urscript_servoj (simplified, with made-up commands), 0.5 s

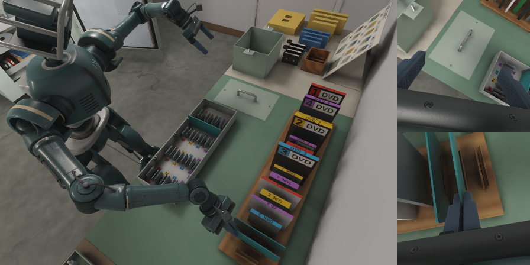R joints 84 34 -99 57 -122 51 59, 721 -337 76, 61 -22 -76, -35 -94 0, 3. L joints 84 84 -62 119 -105 73 36, 485 380 293, 70 0 -71, -1 -100 0, 110. Torso joints 408. Base. Camera 708 -553 892, -20 58 -79, 97 23 -7
right: servoj([1.4694, 0.5905, -1.7317, 0.9878, -2.1264, 0.8860, 1.0321])
right: rq_move(249)
left: servoj([1.4694, 1.4628, -1.0805, 2.0813, -1.8402, 1.2765, 0.6295])
left: rq_move(0)
set_torso([0.408])
set_base([0.000, 0.000, 0.0000])

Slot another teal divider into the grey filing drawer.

right: servoj([1.5852, 0.8305, -1.7574, 1.5932, -2.2562, 1.1421, 1.3306])
right: rq_move(255)
left: servoj([1.4660, 1.4662, -1.0828, 2.0842, -1.8427, 1.2702, 0.6310])
set_torso([0.409])
set_base([0.000, 0.000, -0.0001])
